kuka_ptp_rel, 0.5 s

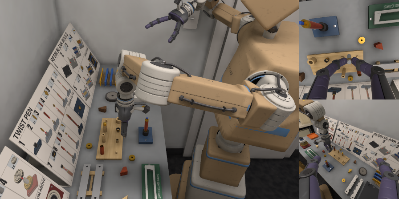R joints 83 57 -41 137 -66 -3 -152, 401 -139 382, 55 70 -45, 80 -60 4, 126, tips 0 -74 146, 0 74 147. L joints 104 18 -114 86 -71 14 81, 434 196 107, 0 0 -100, -23 97 0, 6, tips 0 12 146, 0 -11 146. Torso joints 579. Base. Camera 231 809 784, 15 -77 -62, -97 -25 7

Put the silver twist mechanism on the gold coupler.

R: PTP_REL {A1 -0.12, A2 0.01, A3 -0.03, A4 0.00, A5 0.06, A6 -0.08, A7 -0.10}
L: PTP_REL {A1 5.80, A2 -4.40, A3 1.24, A4 6.45, A5 -0.13, A6 4.00, A7 30.33}
L: GRIP(0.0)
